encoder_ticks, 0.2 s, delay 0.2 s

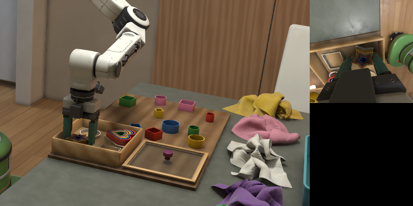R joints -14 55 98 88 -55 -82 2, 662 -284 49, 0 0 -100, -99 -16 0, 64. Torso joints 504. Base. Camera 1384 -1466 643, -37 87 -32, 90 42 11
1884,2676,3165,3052,1423,1113,2069,64,504,0,0,2048

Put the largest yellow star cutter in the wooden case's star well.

1884,2676,3166,3052,1424,1113,2068,79,504,0,0,2048
